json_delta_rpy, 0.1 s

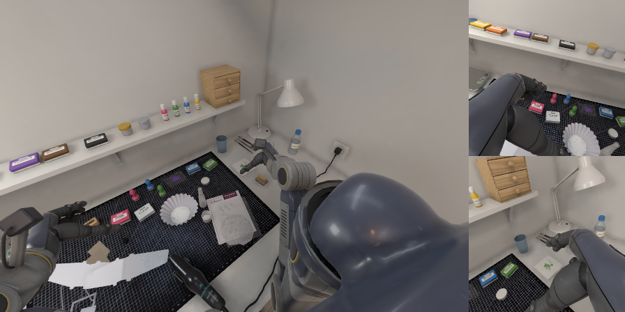R 419 -369 334, 66 24 -71, 46 -88 13, 96, tips 15 -12 123, 24 105 124, 6 106 125, -10 40 66, -21 39 60. L 444 73 391, 36 -63 -69, -89 -45 -4, 96, tips 15 12 123, 21 -106 124, 4 -106 125, -13 -107 122, -28 -104 102. Camera 98 -52 765, 58 -45 -68, -61 -79 0

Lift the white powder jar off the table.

{"right": {"position": {"x": 5.2, "y": 14.6, "z": -17.1}, "rotation": {"roll": 1.0, "pitch": 0.3, "yaw": 1.4}}, "left": {"position": {"x": 0.0, "y": 0.4, "z": 0.0}}}
